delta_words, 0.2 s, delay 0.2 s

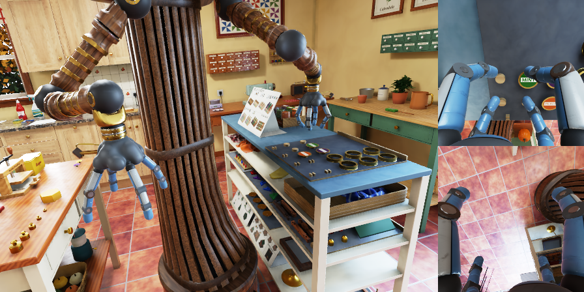R -281 351 632, 0 100 0, 73 0 68, 195, tips 0 -110 179, 109 0 179, 0 109 179, -109 0 179. L 467 388 1345, 1 100 0, 85 0 -52, 77, tips 0 48 179, 48 0 178, 0 -48 178, -48 0 179. Base. Camera 505, -3 33 94, 100 9 0

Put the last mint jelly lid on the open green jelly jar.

R right 0 tipaway 0m500500500 L left 17 down 23 near 61 tipaway 0 close 1t500500500i500500500m500500500r500500500 B500500500
